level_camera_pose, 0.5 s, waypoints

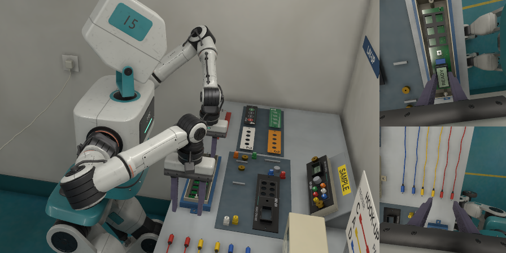R 31 816 966, 0 100 0, -98 0 18, 60. L 102 910 1345, 0 100 0, -98 0 18, 33. Base. Camera 955, 2 50 87, 100 -5 0
R508704491500600500402500518060 L525727586500600500402500518033 B500500500

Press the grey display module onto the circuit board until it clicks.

L525731586500600500402500518024
